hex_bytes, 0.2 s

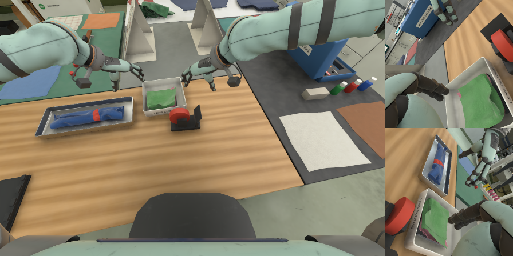R 24 341 370, 3 99 17, -97 -1 25, 81, tips 12 -10 103, 18 87 105, 3 89 105. L -221 347 389, -8 99 15, -84 1 -54, 81, tips 12 10 103, 18 -89 104, 4 -90 105. Base. Head 0 52. Camera 1352, 0 86 52, 100 0 0

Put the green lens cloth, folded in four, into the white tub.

84A6847B77CD85D9750008008008008008008008008008008B892479483A85E6C9000800800800800800800800800800800800800800800
